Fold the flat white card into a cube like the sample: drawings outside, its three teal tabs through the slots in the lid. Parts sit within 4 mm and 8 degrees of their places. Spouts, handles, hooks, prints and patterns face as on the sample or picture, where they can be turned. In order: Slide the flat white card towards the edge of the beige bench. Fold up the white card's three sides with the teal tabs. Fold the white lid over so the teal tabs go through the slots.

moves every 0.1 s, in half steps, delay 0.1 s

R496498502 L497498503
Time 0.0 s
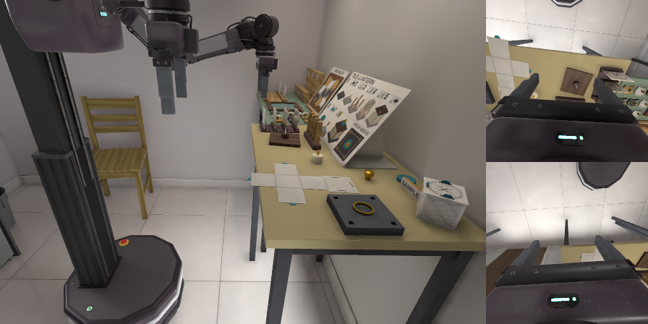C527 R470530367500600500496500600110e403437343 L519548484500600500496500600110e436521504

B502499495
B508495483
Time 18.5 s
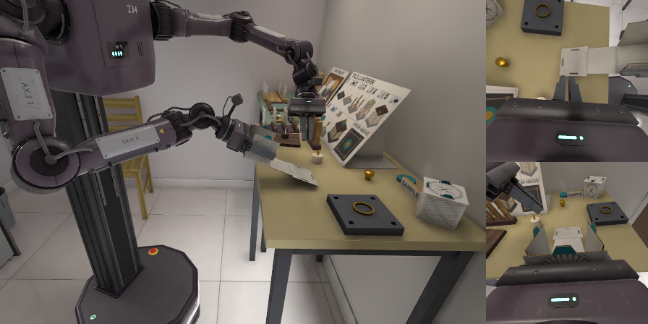C527 R525571415590543502502500400078e413556352 L554573433501579439400499498006e497495523

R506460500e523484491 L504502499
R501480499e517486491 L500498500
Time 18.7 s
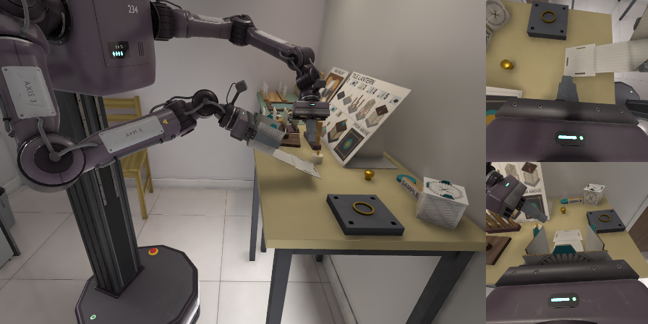C527 R527564415590543502502501400079e416554351 L557574433501575434400500498000e497497523

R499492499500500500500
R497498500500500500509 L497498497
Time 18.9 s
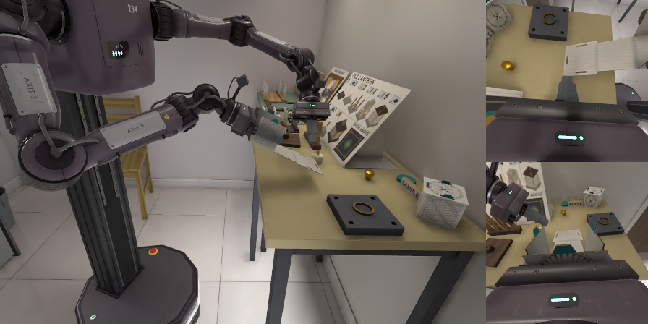C527 R527561415591542502502500400079e418552350 L558574433501575433400500498000e496497523

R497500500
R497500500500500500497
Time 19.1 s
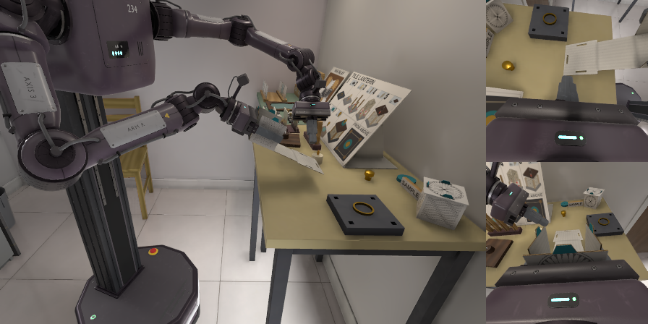C527 R527561415590543502502500400075e418552350 L558574433501575433400500498000e497497523

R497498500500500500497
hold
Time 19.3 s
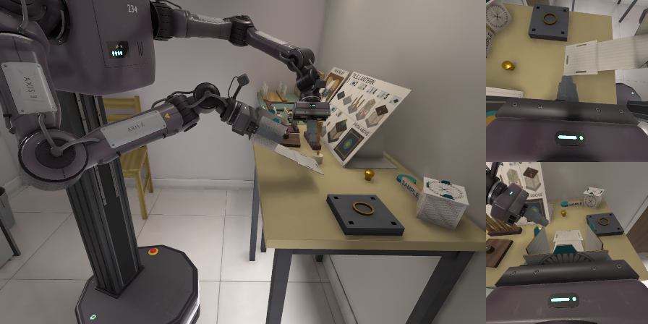C527 R528561415590543502502500400078e418552350 L558574433501575433400500498000e497497523

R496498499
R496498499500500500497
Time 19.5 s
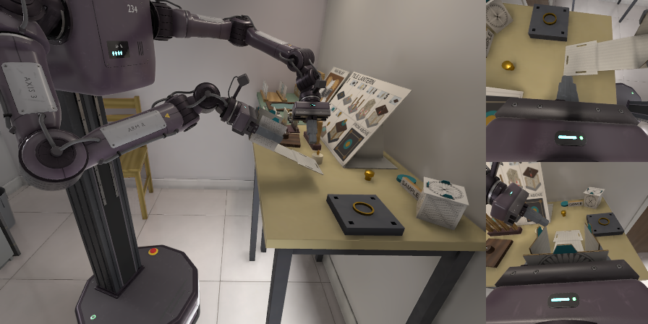C527 R528561415590543502502500400072e418552350 L558574433501575433400500498000e497497523

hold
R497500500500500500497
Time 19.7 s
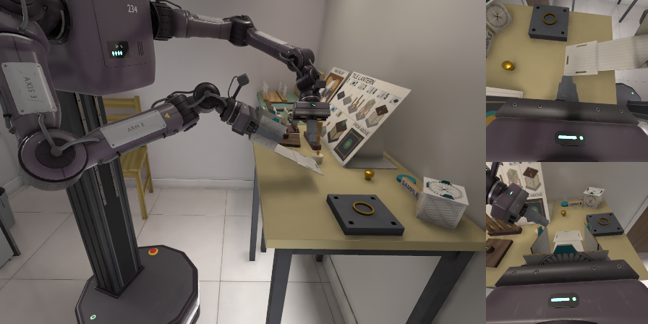C527 R527561415590543502502500400074e418552350 L558574433501575433400500498000e497497523

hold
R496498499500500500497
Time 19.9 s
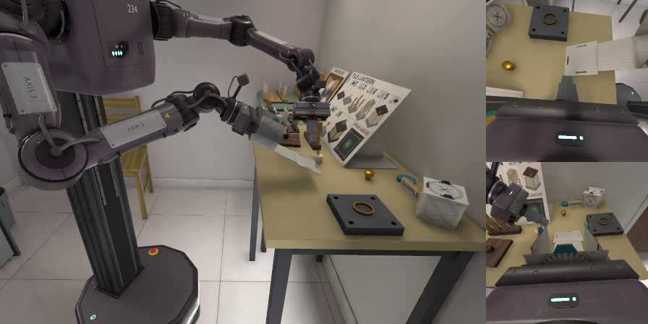C527 R527561415590543502502500400072e418552350 L558574433501575433400500498000e497497523

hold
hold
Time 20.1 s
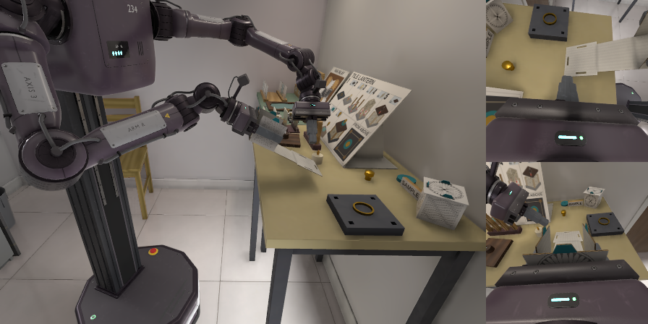C527 R527561415590543502502500400071e418552350 L558574433501575433400500498000e497497523

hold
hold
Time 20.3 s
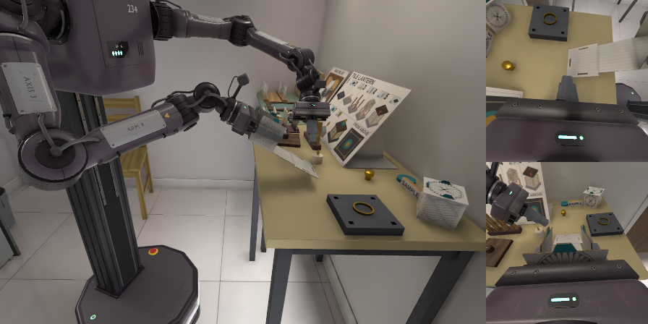C527 R527561415590543502502500400069e418552350 L558574433501575433400500498000e497497523

R497514500 L494494500503500500526
R496534501500500497500 L492490503508500500500
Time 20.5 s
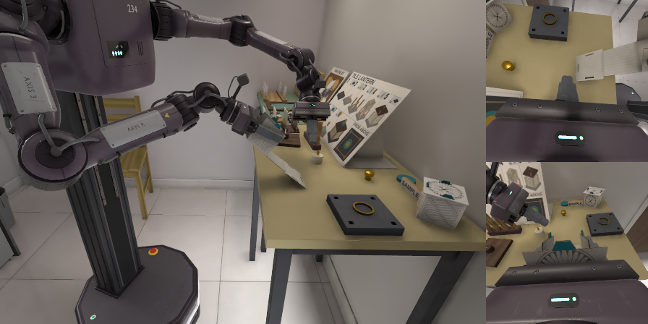C527 R527561415590543502502500400069e418552350 L558574433501575433400500498000e497497523

R496550501 L486484506514500500500
R496558499 L480478506520500500500
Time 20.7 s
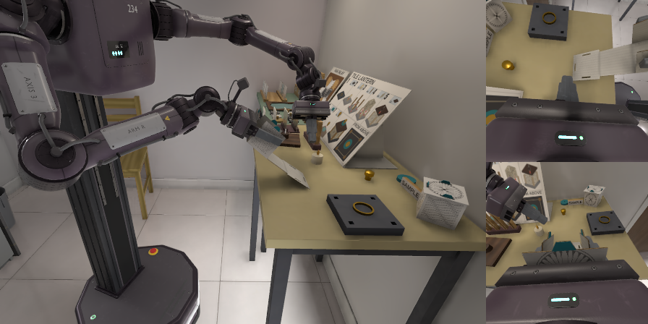C527 R527565415591542502502500400069e418552350 L557573434501576436400500498000e497496523

R496560499 L475478503523500500500
R497556497500500500507 L472478500524500501500
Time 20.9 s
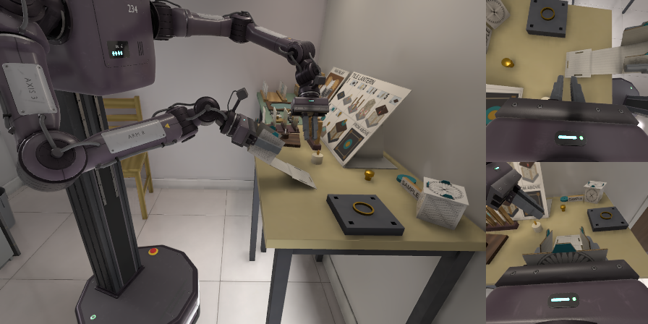C527 R527571415591542502502500400069e417553350 L555571434501581441400500498021e497493522

R497550500 L466480497524500501500
R497546500 L459482490525500500500
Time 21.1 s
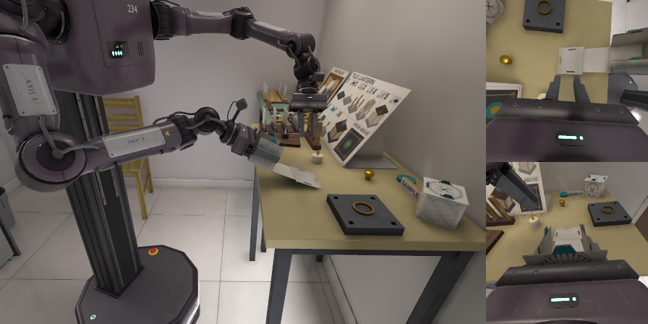C527 R527578415591542502502500400069e416554351 L552569435501586448400500498026e497490521

R497542500 L452484483528500500500
R497540500500500500505 L445484476530500501500
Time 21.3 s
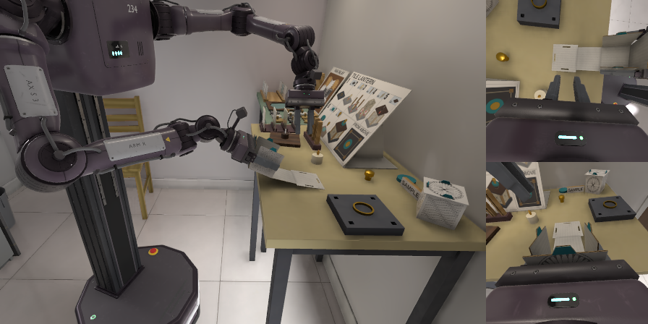C527 R527583415591542502502500400076e415555352 L548567434501590457400500498026e498487519

R496538499e493510513 L439488470530500501500
R497534497 L439492468528500500500
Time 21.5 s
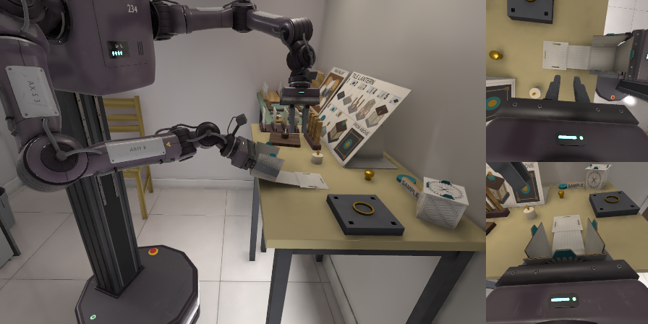C527 R527588415591542502502500400081e415555353 L543566431501594467400500498026e500484514

R499528499 L438498461528500500500
R497524500 L436504454530500501500e510472402
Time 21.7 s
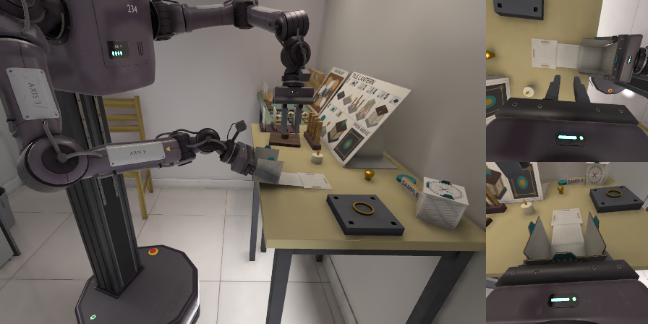C527 R527592415591542502502500400081e414556354 L536565428501597477400500497026e501482508

R496520499 L442510451527500501500e501464394
R496512499 L452512455521500501500e494468401
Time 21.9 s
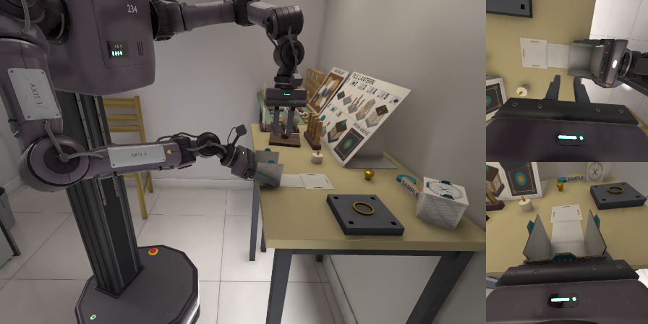C527 R527595415591542502502500400081e414557355 L530565423500599488400500498026e502479498

R497506500 L466512466514500500500e493484428
L480510480507500499500
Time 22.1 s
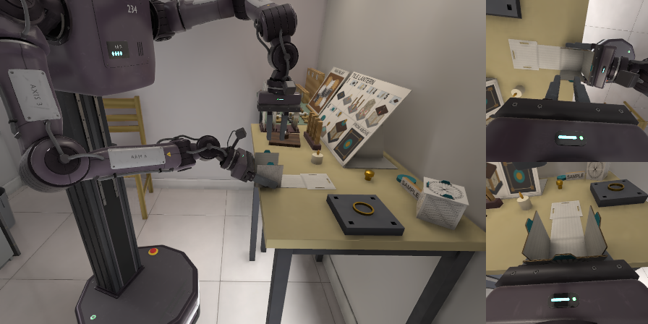C527 R527596415591542502502500400081e414557355 L524567418500600497400500498026e501475487

L490508493
hold
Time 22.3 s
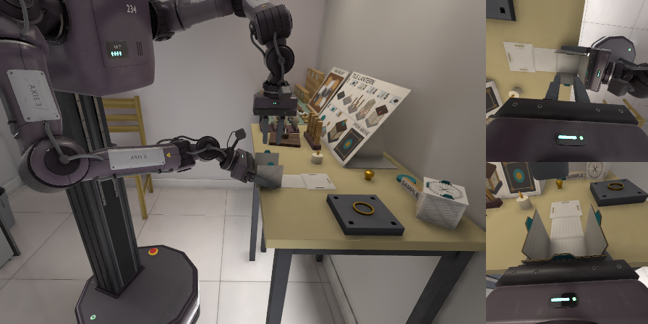C527 R527597415591542502502500400081e414557355 L522568415501600500400501497026e501474482

L499498501
hold
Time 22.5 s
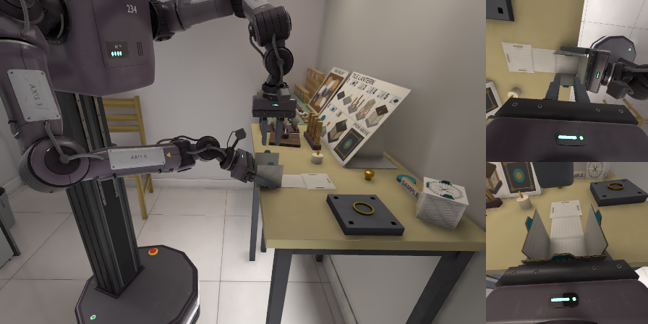C527 R527597415591542502502500400081e414557355 L522569415501600500400501497026e501475482

L497498500
hold
L499508501
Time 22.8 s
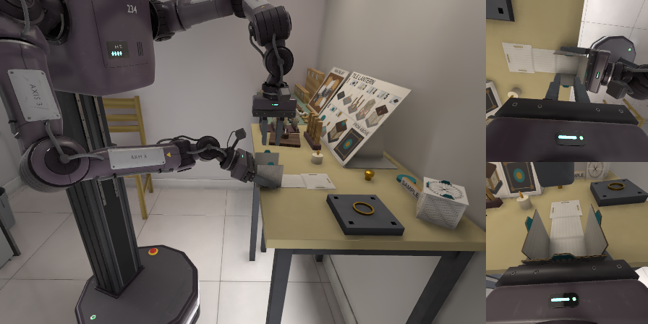C527 R527597415591542502502500400081e414557355 L522569415500600500400500497026e501475482

L504524501
L507546501501500501500
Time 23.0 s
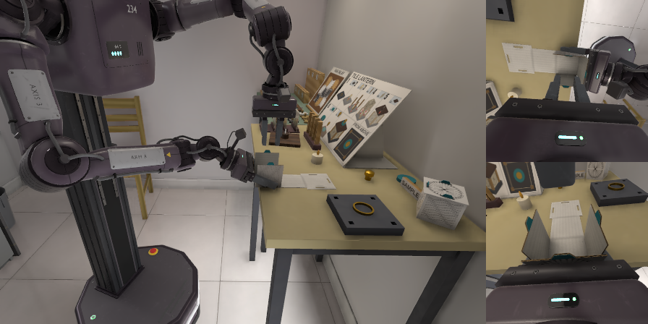C527 R527597415591542502502500400081e414557355 L522569415501600500400501498026e501475482

L507570501
L504586501
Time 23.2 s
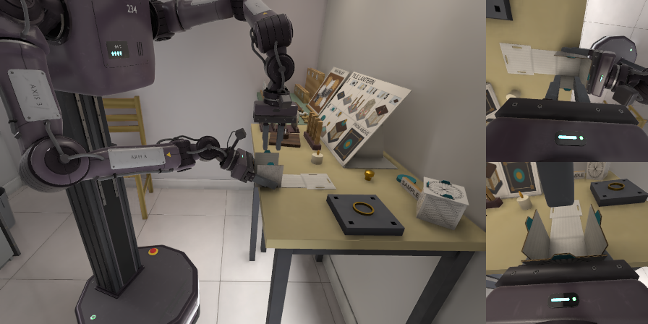C527 R527597415591542502502500400081e414557355 L523574415500600501400500497026e501478481

L500590503
L497578500
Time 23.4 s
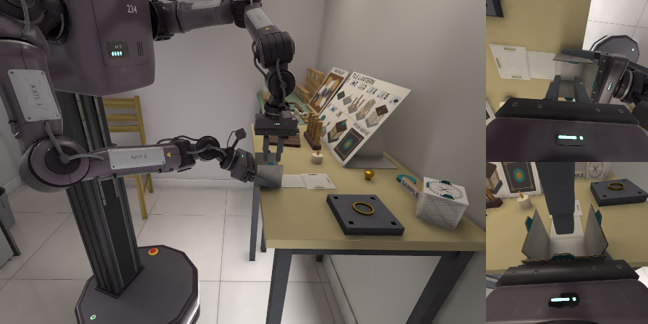C527 R527597415591542502502500400081e414557355 L524584415500600501400500497026e502483479

L499558501
L499538501
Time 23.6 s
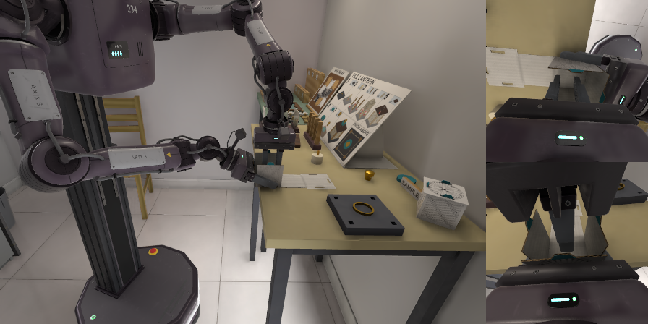C527 R527597415591542502502500400081e414557355 L524593415499600501400500498026e502489477

L497524500
R500500500 L496512501
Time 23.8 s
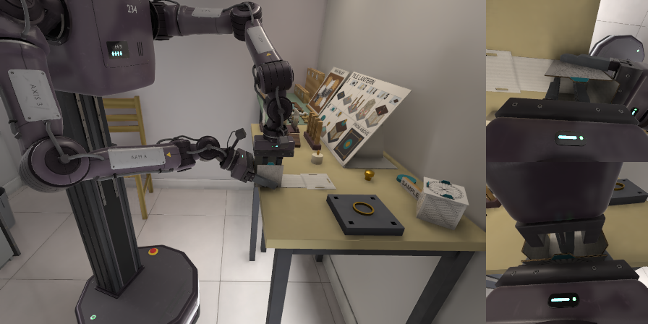C527 R527597415591542502502500400081e414557355 L524598415500600501400500498026e502491476

R504500501
R507500501 L496506501499500501500
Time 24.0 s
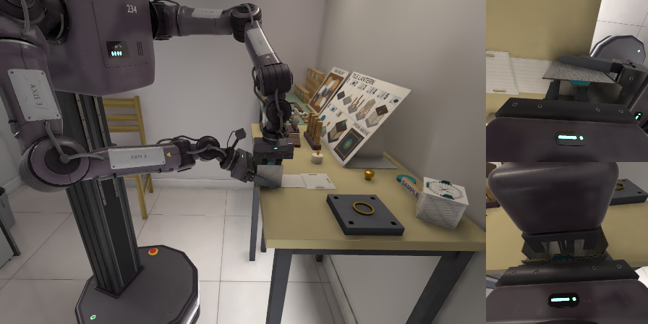C527 R527597415591542502502500400081e414557355 L524599415500600500400500498026e502492476

R511500500500498500500
R511500500500498500497
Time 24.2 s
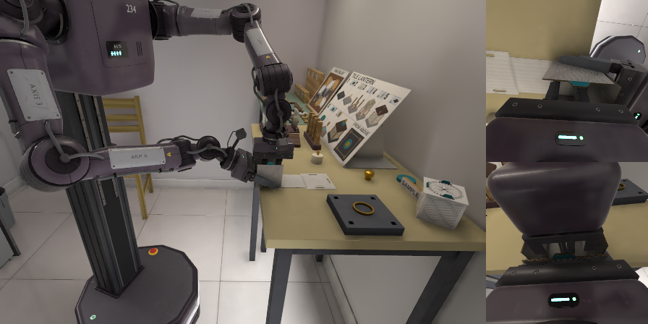C527 R528597415591542502502500400081e414557356 L524599415500600500400500498026e502492476

R506500500500500500509
hold
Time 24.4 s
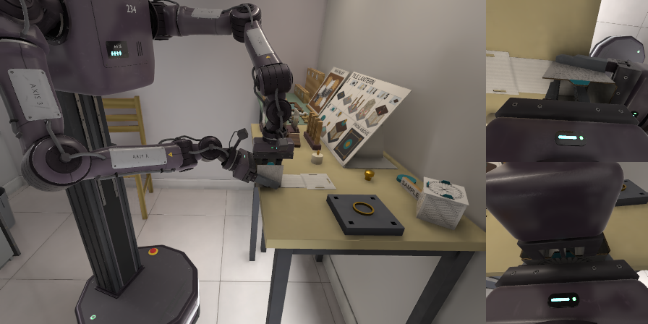C527 R529597415591542503503500400081e415557356 L524599415500600500400500498026e502492476

hold
R501500501500500500497
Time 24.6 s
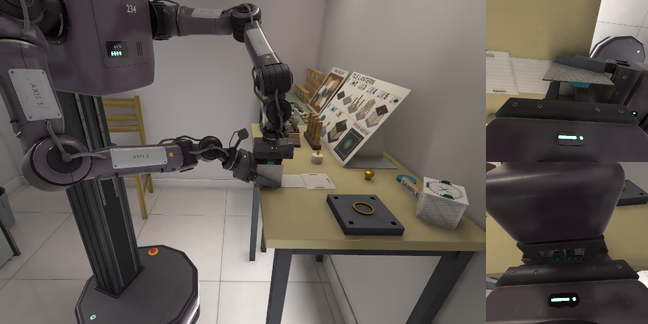C527 R529597415591542502502500400078e415557356 L524599415500600500400500498026e502492476

hold
hold
